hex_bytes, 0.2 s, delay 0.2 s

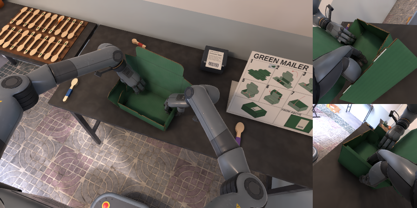R 80 844 409, -4 100 -2, -92 -3 38, 13, tips 17 32 123, 25 61 125, 6 61 125, -14 58 120. L -110 837 537, 5 98 18, -82 -6 57, 40, tips 17 -19 123, 26 -76 125, 6 -75 124, -15 -75 121. Base. Camera 1659, 0 88 47, 100 0 0

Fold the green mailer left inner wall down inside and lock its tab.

800800800800800800E637EE8007F480080080080080080080080080080080080080080080094E7FF80C800800800800800800800800800800800800800
